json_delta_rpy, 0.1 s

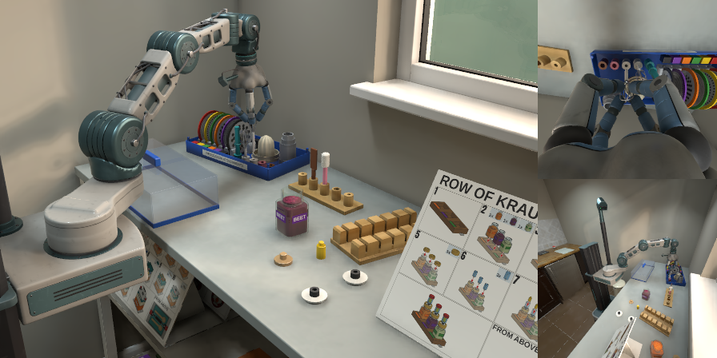R 688 286 169, 9 2 -100, 56 82 7, 20, tips 0 -19 156, 17 0 157, 0 19 157, -19 0 157. Base. Camera -302 -1128 701, 55 74 -39, 80 -60 -1

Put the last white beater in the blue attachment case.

{"arm": {"position": {"x": 0.0, "y": 0.3, "z": -8.3}, "grip": 0.03}}
